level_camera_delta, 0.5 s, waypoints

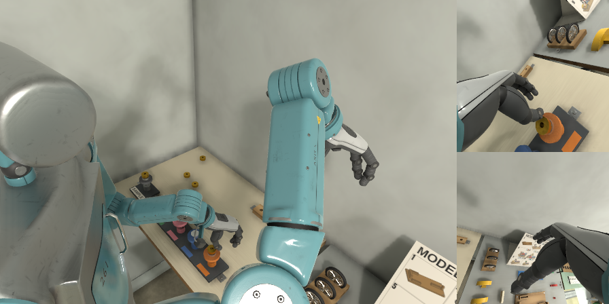R 201 375 440, 0 100 0, 98 0 22, 96, tips 15 -12 123, 21 106 124, 4 106 125. L 15 781 605, 0 100 0, -90 0 -43, 31, tips 15 -29 123, 24 -75 125, 7 -74 126. Base. Camera 1670, 2 59 81, 100 -3 0

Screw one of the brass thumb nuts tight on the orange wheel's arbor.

R499500500 L475502492500500500513t503513502i500500500m500500500 B500500500
